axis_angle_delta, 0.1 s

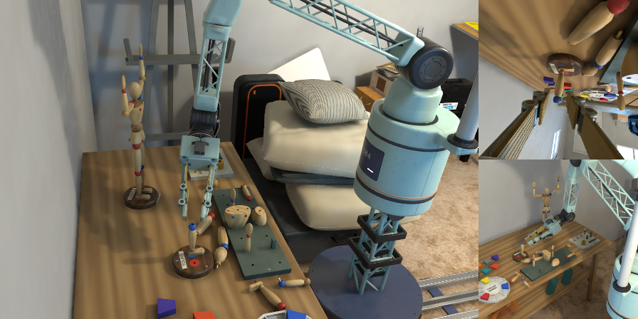R 801 154 126, 25 86 -45, -96 26 -4, 38. Camera 1000 1129 889, -27 -82 -50, -96 28 7

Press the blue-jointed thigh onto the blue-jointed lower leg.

position: -0.9 0.0 0.2; rotation: -0.98 0.05 -0.18 9.5
